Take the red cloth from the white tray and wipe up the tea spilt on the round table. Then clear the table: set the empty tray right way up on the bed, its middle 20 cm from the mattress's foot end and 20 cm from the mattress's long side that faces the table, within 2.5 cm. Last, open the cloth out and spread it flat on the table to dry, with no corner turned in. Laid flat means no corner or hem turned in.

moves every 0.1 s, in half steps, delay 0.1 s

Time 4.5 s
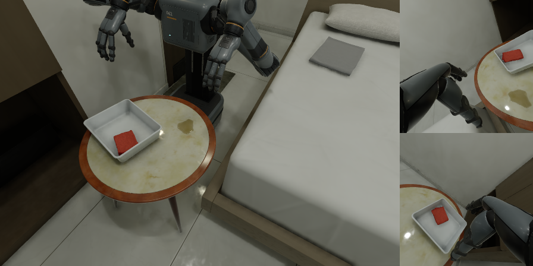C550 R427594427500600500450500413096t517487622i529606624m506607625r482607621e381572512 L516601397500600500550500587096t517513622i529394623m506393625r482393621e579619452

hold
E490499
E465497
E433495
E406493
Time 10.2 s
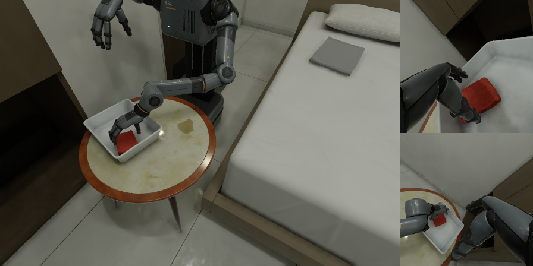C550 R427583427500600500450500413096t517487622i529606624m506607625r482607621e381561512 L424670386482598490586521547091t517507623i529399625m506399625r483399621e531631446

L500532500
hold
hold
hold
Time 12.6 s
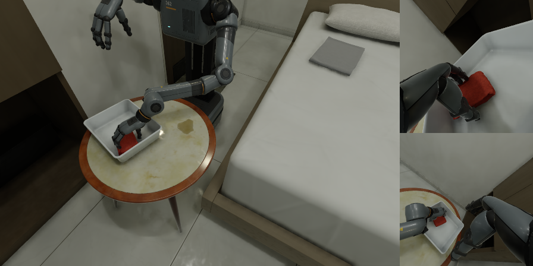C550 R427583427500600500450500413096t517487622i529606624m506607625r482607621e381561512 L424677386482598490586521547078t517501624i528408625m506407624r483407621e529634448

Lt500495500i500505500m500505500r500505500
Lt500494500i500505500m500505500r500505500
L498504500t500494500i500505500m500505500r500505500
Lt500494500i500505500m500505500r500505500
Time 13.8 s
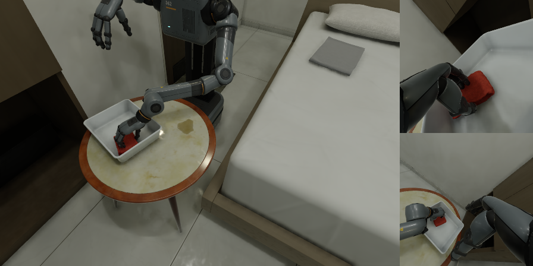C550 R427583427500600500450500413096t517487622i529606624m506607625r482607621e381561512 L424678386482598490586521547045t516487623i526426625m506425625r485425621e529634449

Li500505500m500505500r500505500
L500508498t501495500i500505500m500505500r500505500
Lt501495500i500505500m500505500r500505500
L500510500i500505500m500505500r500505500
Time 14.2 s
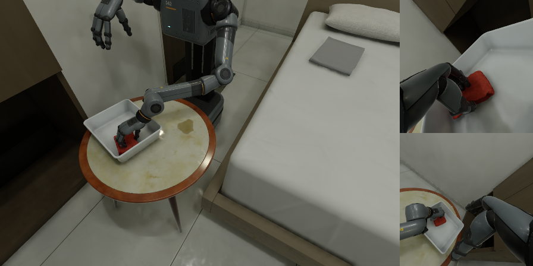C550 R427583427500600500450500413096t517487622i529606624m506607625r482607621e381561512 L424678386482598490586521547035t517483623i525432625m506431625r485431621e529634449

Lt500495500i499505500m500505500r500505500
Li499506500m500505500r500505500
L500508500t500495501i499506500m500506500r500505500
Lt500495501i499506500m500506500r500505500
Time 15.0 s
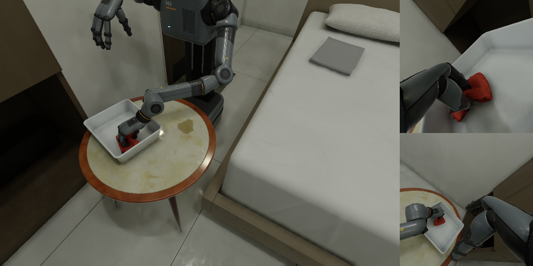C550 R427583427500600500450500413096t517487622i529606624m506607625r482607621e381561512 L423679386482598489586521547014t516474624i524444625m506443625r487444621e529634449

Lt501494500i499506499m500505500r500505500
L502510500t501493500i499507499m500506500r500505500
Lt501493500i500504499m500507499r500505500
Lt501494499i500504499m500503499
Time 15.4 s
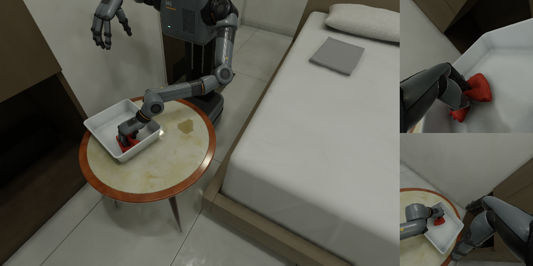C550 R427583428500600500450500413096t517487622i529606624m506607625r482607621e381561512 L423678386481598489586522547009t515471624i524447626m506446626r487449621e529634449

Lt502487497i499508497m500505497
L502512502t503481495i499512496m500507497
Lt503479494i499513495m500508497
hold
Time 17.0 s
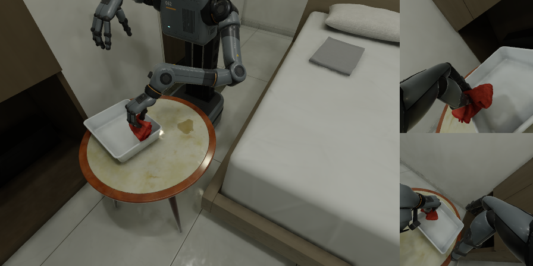C550 R427583427500600500450500413096t517487622i529606624m506607625r482607621e381561512 L442649387486598489577518561003t515468624i524450625m506447626r487452621e543629446

L607508507505470493500t504480494
L607506507505468493500m500508497
L607508505505468493500
L601518505506470495500
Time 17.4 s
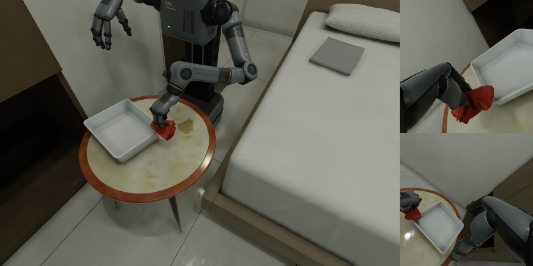C550 R427583427500600500450500413096t517487622i529606624m506607625r482607621e381561512 L466650388492599491561512578003t514468624i524450625m506448626r487452621e558631453

L589532505506476495500m500508496e554498538
L571558504504486496500
L553576506502494498500
L538576512
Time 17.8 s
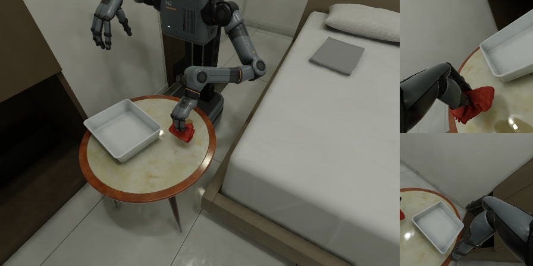C550 R427583427500600500450500413096t517487622i529606624m506607625r482607621e381561512 L483659388496600493549508587003t513468624i524451625m506448626r487452621e570632461

L526564515
L518552520
L514542523
L513538523
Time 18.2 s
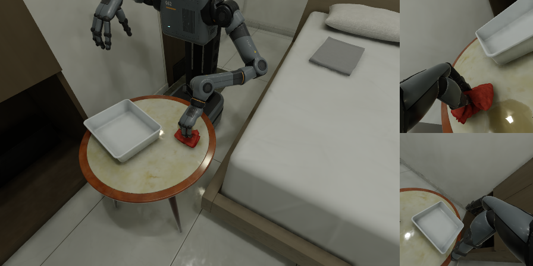C550 R427583427500600500450500413096t517487622i529606624m506607625r482607621e381561512 L489672392496600493549508587003t513468624i524451625m506448626r487452621e575635470

L510534521
L505520513
hold
hold
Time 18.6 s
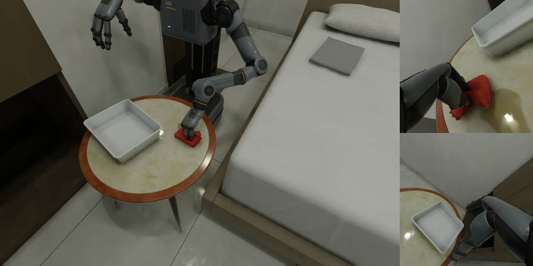C550 R427583427500600500450500413096t517487622i529606624m506607625r482607621e381561512 L491678395496600493549508587003t513468624i524451625m506448626r487452621e577636474

hold
L502502500
hold
L500504502
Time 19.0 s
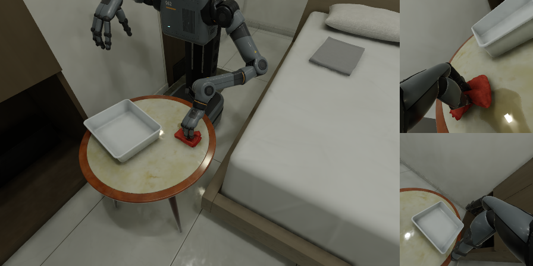C550 R427583427500600500450500413096t517487622i529606624m506607625r482607621e381561512 L491678395496600493549508587003t513468624i524451625m506448626r487452621e577636474

L498504504
L500506518
L500506538
L505504550
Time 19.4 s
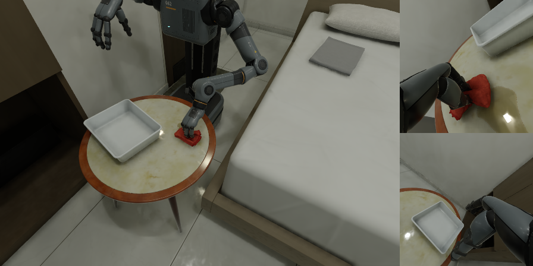C550 R427583427500600500450500413096t517487622i529606624m506607625r482607621e381561512 L491678398496600493549508587003t513468624i524451625m506448626r487452621e577637476

L516504555
L524504556
L526504556
L526504554
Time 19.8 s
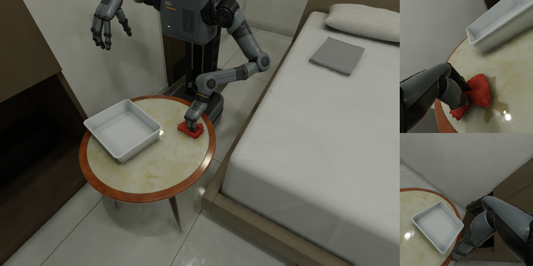C550 R427583427500600500450500413096t517487622i529606624m506607625r482607621e381561512 L494678409496600492549509587003t513468624i524451625m506448626r487452621e582636484

L526504556
L524504554
L520504552
L503504548
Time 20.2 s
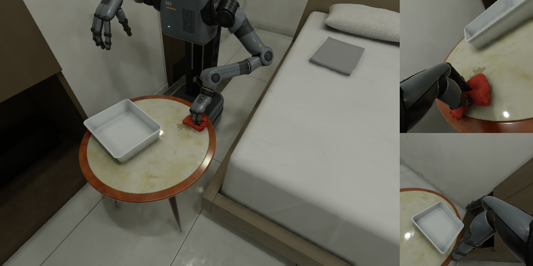C550 R427583427500600500450500413096t517487622i529606624m506607625r482607621e381561512 L500678421496600492549509587003t513468624i524451625m506448626r487452621e588633495

L482504542
L470504523
L466504500
L465504476
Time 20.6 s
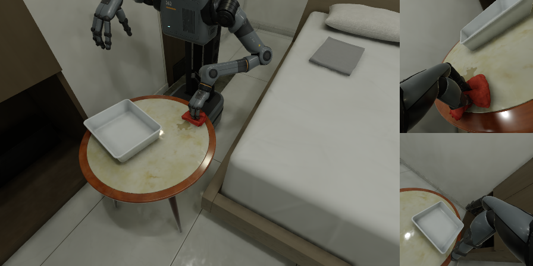C550 R427583427500600500450500413096t517487622i529606624m506607625r482607621e381561512 L496678427496600492549509587003t513468624i524451625m506448626r487452621e588635500

L469504457
L470504449
L472504447
L472502445
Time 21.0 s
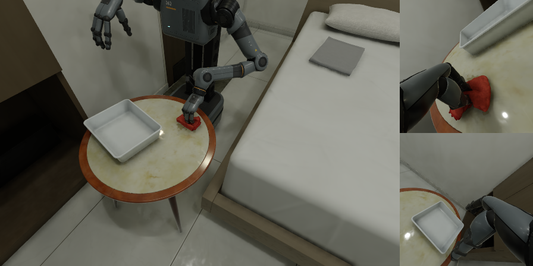C550 R427583427500600500450500413096t517487622i529606624m506607625r482607621e381561512 L489679419496600493549508587003t513468624i524451624m506448626r487452621e581639491

L472502445
L472502447
L472502449
L468502463
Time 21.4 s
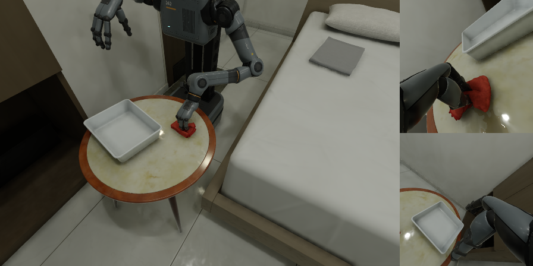C550 R427583427500600500450500413096t517487622i529606624m506607625r482607621e381561512 L483679408496600493549508587003t513468624i524451624m506448626r487452621e574642481

L464502486
L467504510
L471504529
L487502544
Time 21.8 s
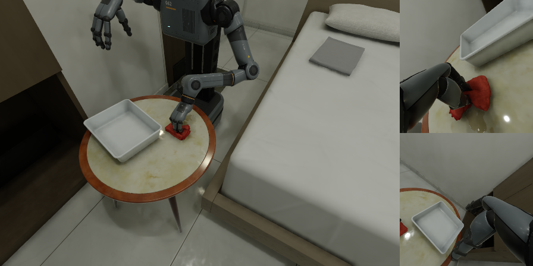C550 R427583427500600500450500413096t517487622i529606624m506607625r482607621e381561512 L477679406496600493549508587003t513468624i524451624m506448626r487452621e568644477

L508502551
L520504554
L526504554
L530504553
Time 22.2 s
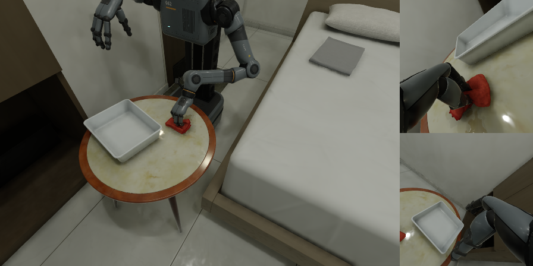C550 R427583427500600500450500413096t517487622i529606624m506607625r482607621e381561512 L478678417496600492549509587003t513468624i524451625m506448626r487452621e570645483

L530504553
L528504553
L528504553
L513504545
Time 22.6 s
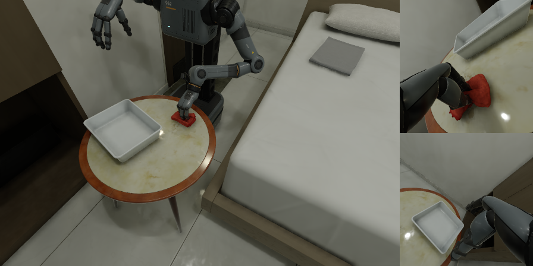C550 R427583427500600500450500413096t517487622i529606624m506607625r482607621e381561512 L485678428495600492549509587003t513468624i524451625m506448626r487452621e578643493

L487504532
L467504510502500498500
L458504486
L458504468
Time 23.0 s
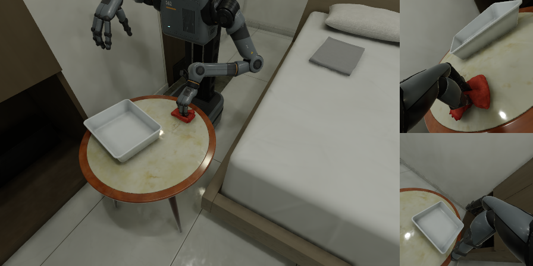C550 R427583427500600500450500413096t517487622i529606624m506607625r482607621e381561512 L481678432496600493549508587003t513468624i524451624m506448626r487452621e577644496

L459504458
L461504454
L461502452
L470502465
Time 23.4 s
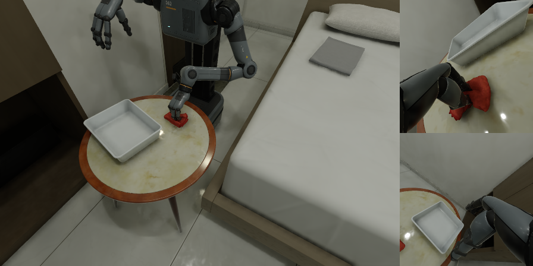C550 R427583427500600500450500413096t517487622i529606624m506607625r482607621e381561512 L473679424497600493549508587002t513468624i524451624m506449625r487452621e568648488

L486504483
hold
L500502498
L500500500
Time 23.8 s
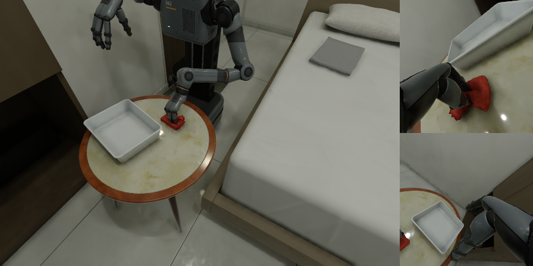C550 R427583427500600500450500413096t517487622i529606624m506607625r482607621e381561512 L470678421497600493549508587003t513468624i524451624m506449626r487452621e564649484

hold
hold
hold
hold
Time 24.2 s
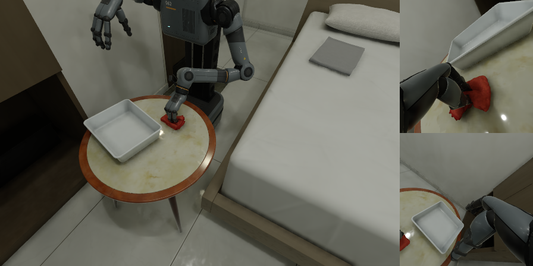C550 R427583427500600500450500413096t517487622i529606624m506607625r482607621e381561512 L470678421497600493549508587003t513468624i524451624m506448626r487452621e564649484

L500500500
hold
hold
hold
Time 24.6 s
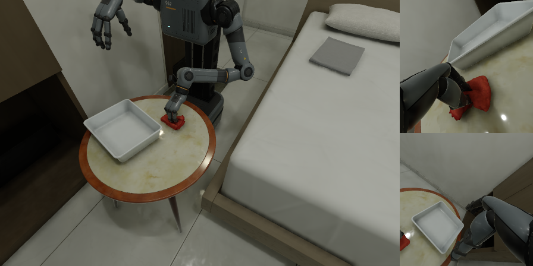C550 R427583427500600500450500413096t517487622i529606624m506607625r482607621e381561512 L470678421497600493549508587003t513468624i524451624m506448626r487452621e564649484

Lt505481494i499509496m500506497r500499500
Lt504491497i500499500m500497499r499491501
Lt504506500i502482502m500483500r498476502
Lt503514500i502474502m500477501r498476500
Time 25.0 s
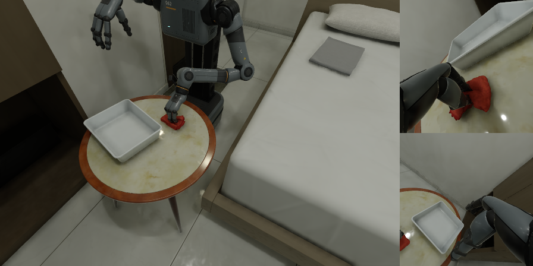C550 R427583427500600500450500413096t517487622i529606624m506607625r482607621e381561512 L470678421497600493549508587004t514469624i524451624m506446625r487447622e564649484

Lt503517500i502475500m500481500
Li502480497m500483498r499492498
Lt500505499i501486496m500489497r500495499
Lt499500500i501490497m500494499
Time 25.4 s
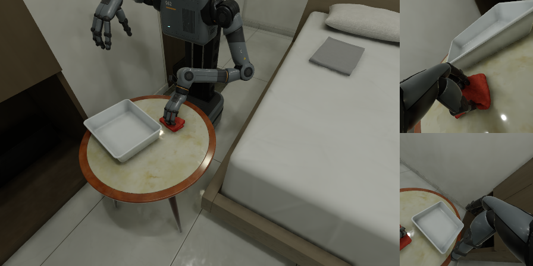C550 R427583427500600500450500413096t517487622i529606624m506607625r482607621e381561512 L470678421497600493549508587045t517484624i526423624m506422624r485426621e564649484

Lt500499500i500500501m500502500
Lt500495500i500502502m500499501
Lt501490499i499506502m500500501r500501500
Lt501486498i499507500m500501500
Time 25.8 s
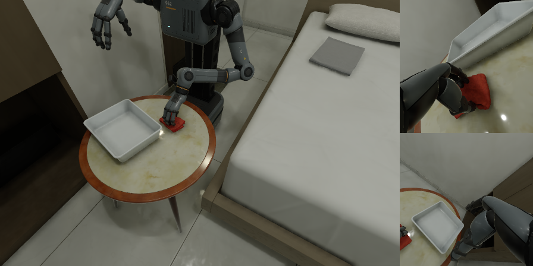C550 R427583427500600500450500413096t517487622i529606624m506607625r482607621e381561512 L470678421497600493549508587046t517482623i527419624m506420624r485423621e564649484

Lt501487498i499507500m500503500
Lm500503500r500502500
Lt500498500m500503500r500503500
Lt499502501r500504500
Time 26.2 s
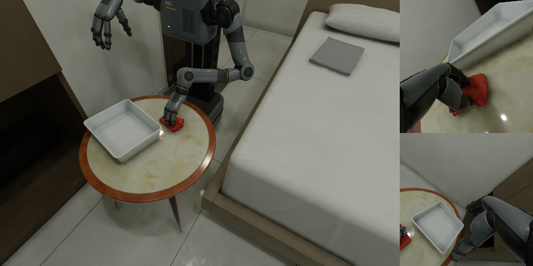C550 R427583427500600500450500413096t517487622i529606624m506607625r482607621e381561512 L470678421497600493549508587028t518468622i526426625m506422624r485425621e564649484

Lt499503501m500502500r500504500
Lt499503501
hold
L498490500t500502501i500499500r500501500
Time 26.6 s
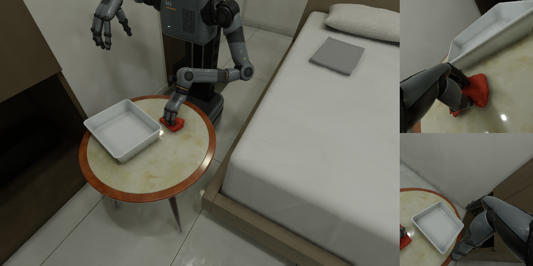C550 R427583427500600500450500413096t517487622i529606624m506607625r482607621e381561512 L470678421496600493549508587030t517471623i526427625m506424624r485429621e564649484

L490456499
L482426498t500506500i500501500m500503500r500498500
L478416498t500511500i500497500m500499500r499493500
L474424501498502502500
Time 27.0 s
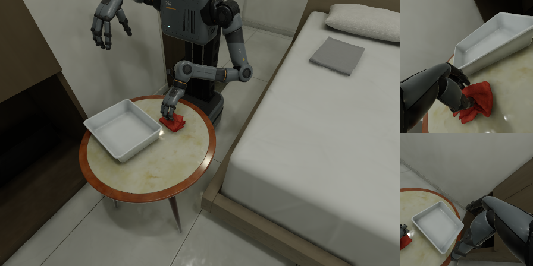C550 R427583427500600500450500413096t517487622i529606624m506607625r482607621e381561512 L467667421496600493549508587033t517475623i526426625m506425624r485429621e561649481

L466440502494508505500t500506500
L456460501489516507500
L446482500485520512500
L440494500483522514500
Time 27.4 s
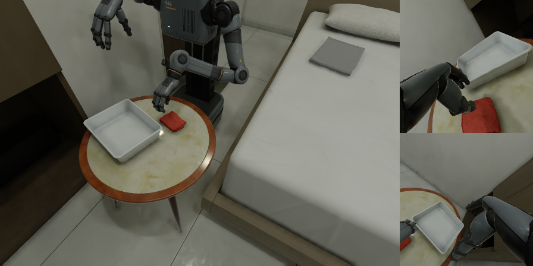C550 R427583427500600500450500413096t517487622i529606624m506607625r482607621e381561512 L459656421491599487555515582044t517483623i526423625m506423624r485423621e555649474

L438500501483524514500
L436502501483524514500
L436502499484524516500e493498491
L444504500485522514500e495498490
